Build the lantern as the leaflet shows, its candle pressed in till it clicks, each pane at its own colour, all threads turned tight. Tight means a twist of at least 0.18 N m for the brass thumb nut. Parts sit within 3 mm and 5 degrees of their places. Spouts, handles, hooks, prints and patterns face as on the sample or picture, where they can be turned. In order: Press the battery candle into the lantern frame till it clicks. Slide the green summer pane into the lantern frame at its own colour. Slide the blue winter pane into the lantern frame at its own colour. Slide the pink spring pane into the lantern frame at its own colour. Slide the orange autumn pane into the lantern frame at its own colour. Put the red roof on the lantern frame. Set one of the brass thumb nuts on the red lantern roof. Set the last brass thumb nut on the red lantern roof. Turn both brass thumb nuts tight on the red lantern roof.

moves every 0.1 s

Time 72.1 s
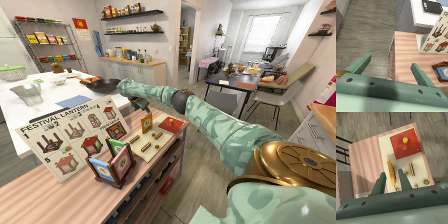C533 R461597397525586544582506443028e512549339 L361572229453574547571500571110e393556134 E455533

R497521507
R497524507501500500500
R498523504
R499519502
R500514501
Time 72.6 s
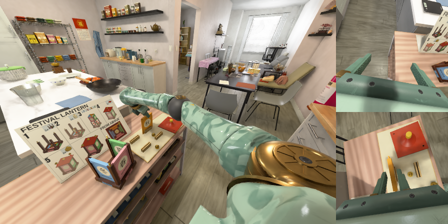C533 R460607399525586544582506442028e508554337 L361572229453574547571500571110e393556134 E455533

R500509500
hold
hold
hold
hold
R501500500500501500481
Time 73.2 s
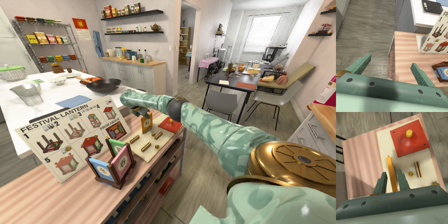C533 R460610400524586545582507443028e507556336 L361572229453574547571500571110e393556134 E455533

hold
R500499499500500500500
hold
hold
R500499500500500500497
hold
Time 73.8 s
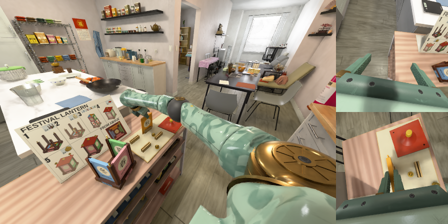C533 R460610400525586544581506442011e507556336 L361572229453574547571500571110e393556134 E455533

hold
hold
R501494500
R501488499
R502476499
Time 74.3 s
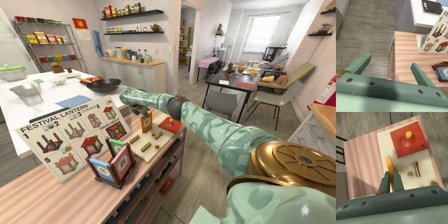C533 R460606399525586544581506442011e508555336 L361572229453574547571500571110e393556134 E455533

R501466498
R501457496
R500453494500499500500
R495453488
R490455481499498499500
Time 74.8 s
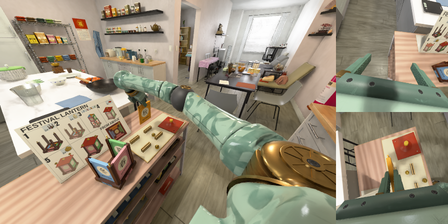C533 R459583395524586545582507443011e510545338 L361572229453574547571500571110e392556134 E455533

R484458473499496499500e494477497
R480461467499496499500e493477494
R478467462499496499500e489479493
R475473459499495499500
R473479456499494499500
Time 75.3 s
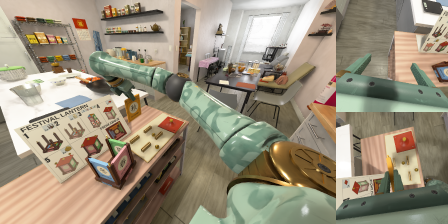C533 R448565377521586546587505451011e506534335 L361572228453574547571500571110e393556134 E455533

R472484454499495499500
R471491453499495499500
R470496452499494499500
R470499452499494499500
R471500452499494499500e478486479
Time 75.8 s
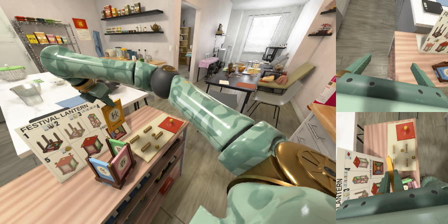C533 R432562352518586547592502460011e495527327 L361572228453574547571500571110e393555134 E455533

R472499452499494499500
R472499452499494499500
R473500455499494499500
R476500461500495499500
R483499472500497500500
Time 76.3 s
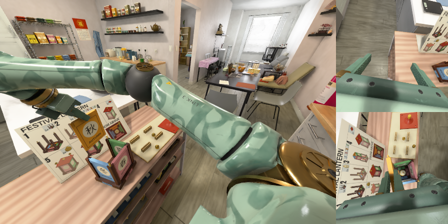C533 R419562329516586548595500470011e483523314 L361573229453574547571500571110e393556135 E455533

R490499482499498500500
R496499492
hold
hold
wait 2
R501501501
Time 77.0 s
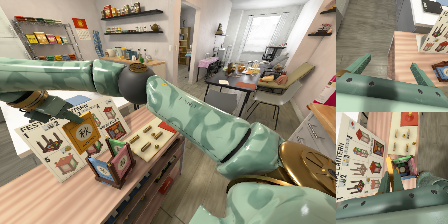C533 R417562326515587547596500471011e480523311 L361572229453574547571500571110e393556134 E455533

R502502504
R504504508501499501500
R505506511
R505509509
R503511506
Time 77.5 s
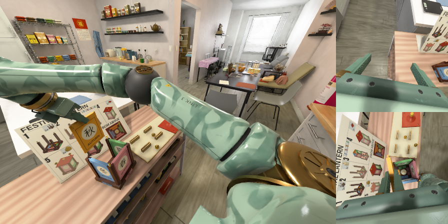C533 R418565330514586548596501471011e482525314 L361572229453574547571500571110e393556134 E455533

R502512503
R501513501
R501514500
R500515500
R500520499
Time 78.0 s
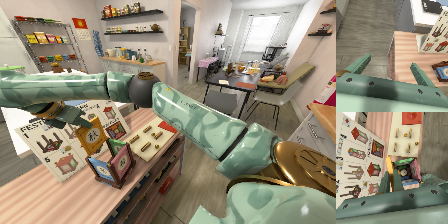C533 R419572331514586548596501471011e482530316 L361572229453574547571500571110e393556134 E455533

R500526500
R501532500
R501535500
R501537500
R500538501
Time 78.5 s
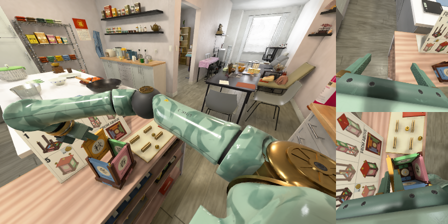C533 R419590330514587548596501472011e482540318 L361572229453574547571500571110e393556135 E455533

R500535501
R501531501
R501524501
R501517501
R501511501
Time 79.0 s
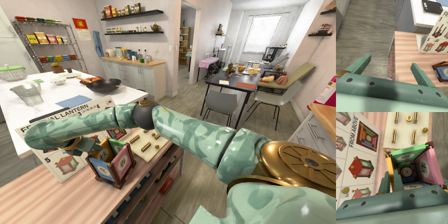C533 R418604331514587548596501472011e482550318 L361572229453574547571500571110e393556135 E455533

R500506501
hold
R501502500500500500500
hold
hold
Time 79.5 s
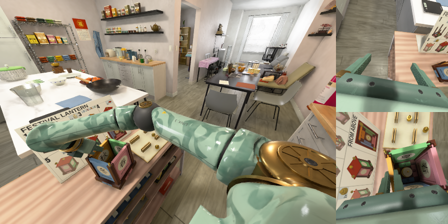C533 R418606331514586549596501472011e482550318 L361572229453574547571500571110e393556135 E455533

R501502501500500500519
hold
R500500500
R500499499
hold
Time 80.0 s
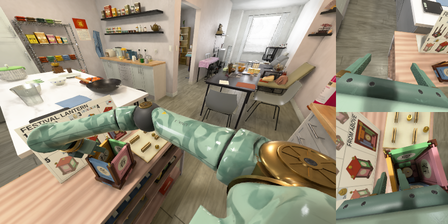C533 R418607331514586549596501471030e482551318 L361572229453574547571500571110e393556134 E455533

hold
hold
R500495500
R500490500
R500482499
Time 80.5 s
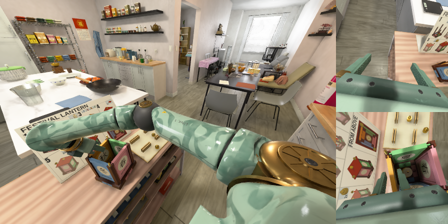C533 R418605331514586549596501472030e482550318 L361572229453574547571500571110e393556134 E455533

R501474500
R503469502
R507469506
R517477516
R526486526501501499500
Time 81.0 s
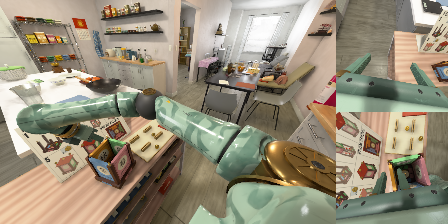C533 R420592333513586549596501472030e486541322 L361572229453574547571500571110e393556135 E455533

R534494535502501499500
R538498539502501499507
R539499540502501499500
R539499539502501499508e537507522
R539501539502501499500
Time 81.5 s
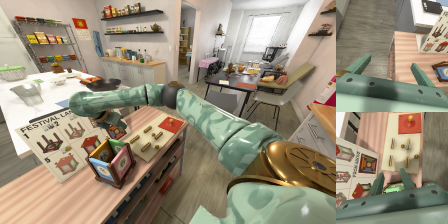C533 R441590354515584552595501470044e504541335 L361573229453574548571500571110e393556134 E455533

R539503539502501499500
R539506539502501499500
R538510538
R537514537502501499500
R537517537502501499503
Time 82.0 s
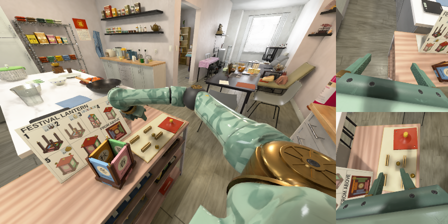C533 R459593373517583553595501469044e524547342 L361573229453574548571500571110e393556134 E455533

R537518537502501499500
R537518537502500499500
R537519537502500499500
R536519536502501499500
R536519536502501499500
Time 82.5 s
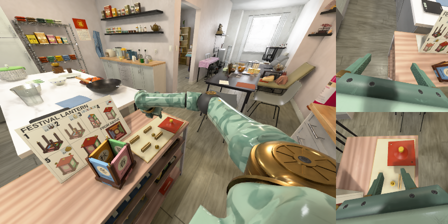C533 R480604395519581556595500468047e539554344 L361573229453574548571500571110e393556134 E455533

R536519536503500500500
R536518535503500500500
R535517534502501500500
R529515529
R523512524501500500500
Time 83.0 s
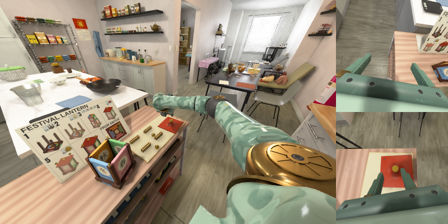C533 R497613412521579558594500467047e547558343 L361573229453574547571500571110e393556134 E455533

R516507516502500499500
R510504509
R504502503
hold
hold
hold
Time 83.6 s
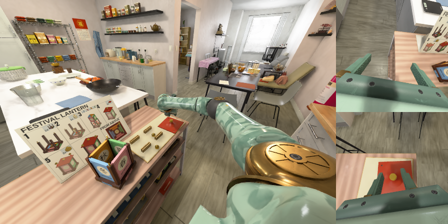C533 R503617418521577560594500467047e547559343 L361573229453574547571500571110e393556134 E455533

R501499500
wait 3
R499504500
R499510501
R498519502
R498525502500500501497
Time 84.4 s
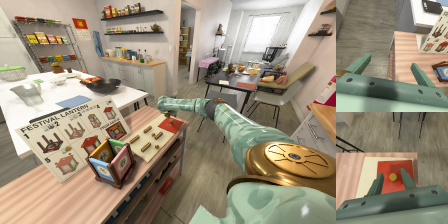C533 R502621419521577559594500466047e546561342 L361573229453574547571500571110e393556135 E455533

R499526501e491508499
R499522501
R499516500
R500511499
hold
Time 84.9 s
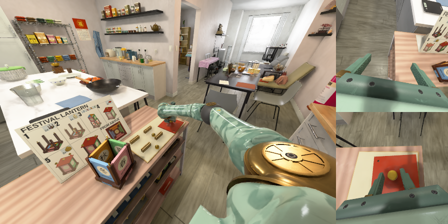C533 R502632419521578559594500466044e542565342 L361573229453574547571500571110e393556134 E455533

hold
R500499500
hold
R500500500500500500477
hold
hold
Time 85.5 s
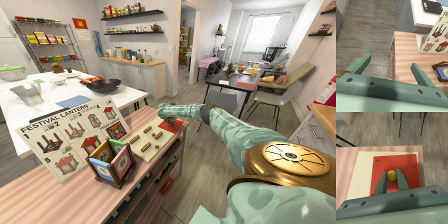C533 R502632419521578559594500466025e542565342 L361573229453574547571500571110e393556134 E455533

hold
hold
R500499500500500500495
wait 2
R500494499
R500487499
R501476500
R500467499
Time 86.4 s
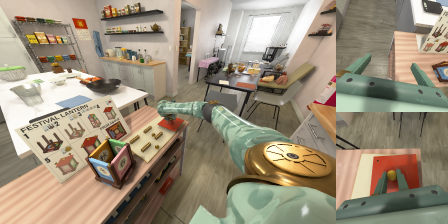C533 R502625419521578559594500466025e543563342 L361573229453574547571500571110e393556134 E455533

R496461495
R492460490500499500500
R484463481500498500500
R476467473500498500500
R470471466500497499500e496488502
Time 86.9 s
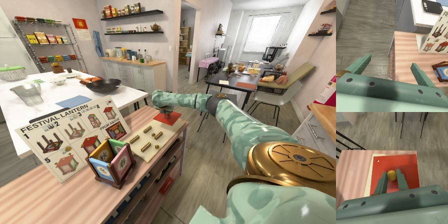C533 R494606410519578560595500469025e547556343 L361573229453574547571500571110e393556134 E455533

R467473463500497499500e492488502
R466475462500497500500e487490502
R465477461499496500500e482490502
R465478460499496500500
R465479460500497500500
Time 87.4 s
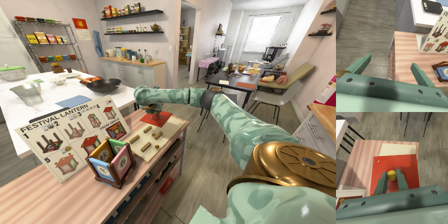C533 R476593389515578561597500475025e541550344 L361572229453574547571500571110e393556134 E455533

R464479460500497500500
R464480460500496500500
R464481459500496500500
R464484458500497500500
R464487458500497500500
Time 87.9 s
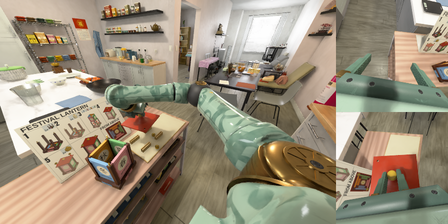C533 R458584368512577562598500482025e525543343 L361572228453574547571500571110e393556134 E455533

R464490458500496500500
R464496458500496500500
R465501459500496500500
R468505463499496501500
R474506469499497501500
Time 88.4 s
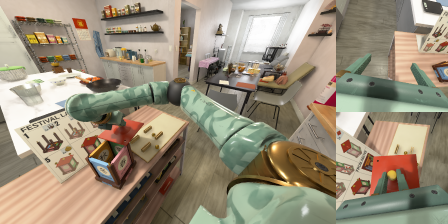C533 R440584347507578562599500488025e506538336 L361572229453574547571500571110e393556135 E455533

R482505478500498500500
R489502487
R495501494
hold
hold
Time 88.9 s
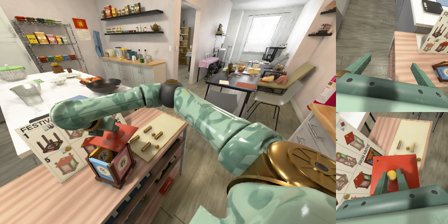C533 R435585342507578563599500490025e500538332 L361572229453574547571500571110e393556134 E455533

hold
R501499499
hold
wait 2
R503499495
R505499490
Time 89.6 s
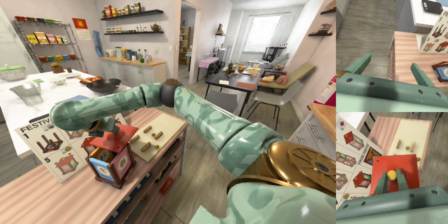C533 R436586341507578563599500490025e500538333 L361572229453574547571500571110e393556134 E455533

R509498480
R513498472
R516498469500500500500
R515499470
R512499477
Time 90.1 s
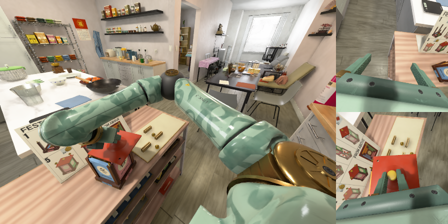C533 R443585327506578563599500490025e500530331 L361572229453574547571500571110e393556134 E455533

R508499484
hold
R501499497
hold
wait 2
R498499500
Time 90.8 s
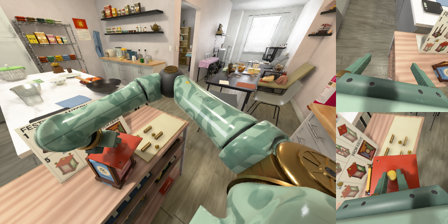C533 R445585324507578563599500490025e499528330 L361572229453574547571500571110e393556134 E455533

R495500501
R491500502
R487500503500500501500e493512498
R483501503e490513496
R481502504
